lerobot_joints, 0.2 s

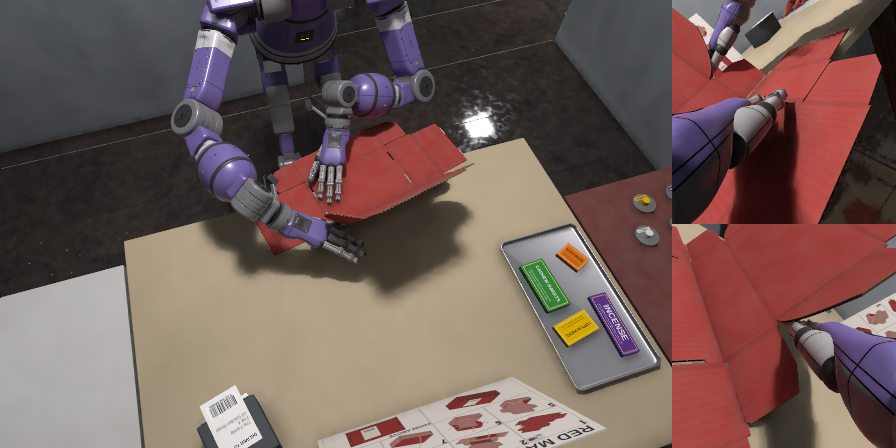R joints 94 31 -50 65 88 -60 -42, 672 -119 824, 11 18 -98, 52 83 21, 28, tips 50 105 75, 26 144 97, 5 153 102, -18 145 97. L joints 61 19 -57 126 4 -88 43, 443 -40 771, 15 -5 -99, -91 37 -16, 30, tips 55 -104 74, 27 -143 97, 2 -155 100, -19 -144 98. Torso joints 318. Base. Camera 1242 -225 1889, -50 12 -86, 27 96 -2
{"right_j1.pos": 94.2, "right_j2.pos": 31.1, "right_j3.pos": -49.9, "right_j4.pos": 65.1, "right_j5.pos": 87.9, "right_j6.pos": -59.8, "right_j7.pos": -41.8, "right_grip.pos": 29, "right_thumb_x.pos": 50.4, "right_thumb_y.pos": 105.0, "right_thumb_z.pos": 75.5, "right_index_x.pos": 26.4, "right_index_y.pos": 143.7, "right_index_z.pos": 97.0, "right_middle_x.pos": 4.7, "right_middle_y.pos": 152.8, "right_middle_z.pos": 102.5, "right_ring_x.pos": -18.0, "right_ring_y.pos": 145.1, "right_ring_z.pos": 97.0, "left_j1.pos": 61.0, "left_j2.pos": 18.5, "left_j3.pos": -57.2, "left_j4.pos": 126.0, "left_j5.pos": 3.8, "left_j6.pos": -88.5, "left_j7.pos": 42.7, "left_grip.pos": 32, "left_thumb_x.pos": 55.3, "left_thumb_y.pos": -103.8, "left_thumb_z.pos": 74.2, "left_index_x.pos": 26.6, "left_index_y.pos": -143.2, "left_index_z.pos": 97.0, "left_middle_x.pos": 2.0, "left_middle_y.pos": -155.2, "left_middle_z.pos": 99.8, "left_ring_x.pos": -18.6, "left_ring_y.pos": -144.3, "left_ring_z.pos": 98.2, "t1.pos": 318.1, "forward.pos": 0.0, "left.pos": 0.0, "turn_left.pos": 0.0}

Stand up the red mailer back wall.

{"right_j1.pos": 91.7, "right_j2.pos": 36.5, "right_j3.pos": -49.0, "right_j4.pos": 76.3, "right_j5.pos": 88.6, "right_j6.pos": -61.7, "right_j7.pos": -38.1, "right_grip.pos": 31, "right_thumb_x.pos": 60.4, "right_thumb_y.pos": 103.0, "right_thumb_z.pos": 72.5, "right_index_x.pos": 26.4, "right_index_y.pos": 143.7, "right_index_z.pos": 96.0, "right_middle_x.pos": 4.7, "right_middle_y.pos": 153.0, "right_middle_z.pos": 102.3, "right_ring_x.pos": -18.0, "right_ring_y.pos": 145.0, "right_ring_z.pos": 97.1, "left_j1.pos": 62.1, "left_j2.pos": 17.5, "left_j3.pos": -56.3, "left_j4.pos": 122.3, "left_j5.pos": 9.9, "left_j6.pos": -90.4, "left_j7.pos": 40.8, "left_grip.pos": 16, "left_thumb_x.pos": 54.7, "left_thumb_y.pos": -104.4, "left_thumb_z.pos": 74.3, "left_index_x.pos": 26.8, "left_index_y.pos": -135.3, "left_index_z.pos": 105.6, "left_middle_x.pos": 7.2, "left_middle_y.pos": -138.5, "left_middle_z.pos": 116.1, "left_ring_x.pos": -16.4, "left_ring_y.pos": -135.8, "left_ring_z.pos": 106.0, "t1.pos": 317.7, "forward.pos": 0.1, "left.pos": 0.0, "turn_left.pos": 0.0}
